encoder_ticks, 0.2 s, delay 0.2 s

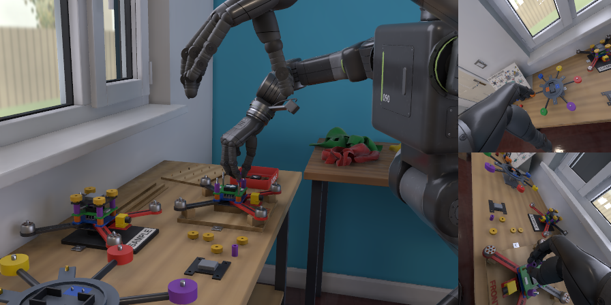R joints 72 57 -85 133 42 -65 57, 391 -140 874, 0 1 -100, 90 43 0, 3, tips 15 37 124, 24 55 125, 7 56 125, -10 42 56, -22 42 51. L joints 96 75 -59 108 81 -90 30, 449 386 1136, 0 0 -100, -100 0 0, 96, tips 15 12 123, 21 -106 124, 4 -106 125, -13 -107 122, -28 -104 102. Torso joints 277. Camera 509 978 1194, -8 -97 -23, -100 8 2
2864,2699,1077,3556,2529,1308,2698,3,15,37,124,24,55,125,7,56,125,-10,42,56,-22,42,51,3140,2901,1373,3271,2973,1021,2392,96,15,12,123,21,-106,124,4,-106,125,-13,-107,122,-28,-104,102,277

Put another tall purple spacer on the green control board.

2859,2697,1056,3548,2506,1324,2708,0,16,50,120,22,49,123,6,49,122,-11,42,56,-21,41,51,3141,2901,1373,3271,2973,1020,2392,96,15,12,123,21,-106,124,4,-106,125,-13,-107,122,-28,-104,102,276
